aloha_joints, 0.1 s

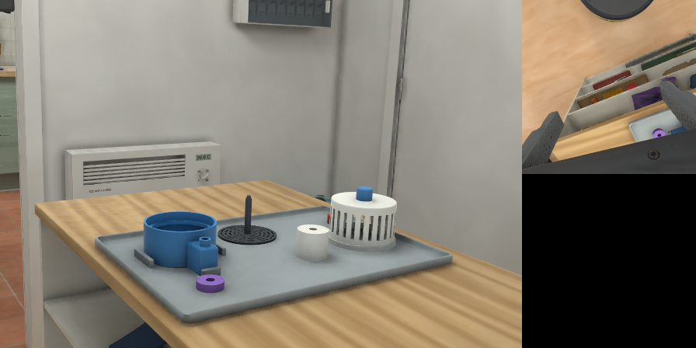R joints 27 12 83 0 84 -27, 394 -173 306, 0 0 -100, 0 100 0, 110. Torso joints 533. Base. Camera 367 -894 369, 44 87 -21, 89 -45 4
[0.476, 0.212, 1.455, 0.000, 1.474, -0.476, 1.00, 0.533, 0.000, 0.000, 0.000]

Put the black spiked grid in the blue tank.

[0.475, 0.215, 1.453, 0.000, 1.474, -0.475, 1.00, 0.533, 0.036, -0.007, 0.013]
